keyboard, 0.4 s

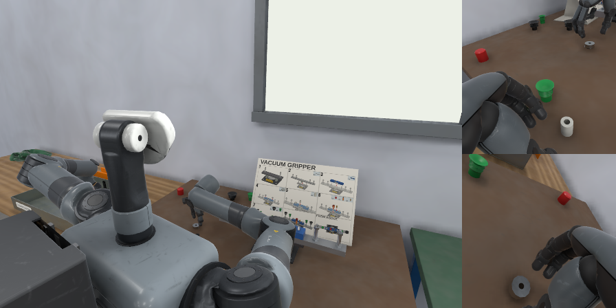R -148 597 932, 0 100 0, -40 0 92, 47, tips 17 15 124, 26 78 125, 6 79 124, -13 40 67. L -507 595 971, 30 87 -38, -79 1 -61, 37, tips 17 -20 123, 26 -73 125, 6 -73 124, -13 -40 67. Base. Camera 648, 0 31 95, 100 1 0

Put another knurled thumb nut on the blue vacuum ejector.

R> a10 f26 w2 x1 L> x1
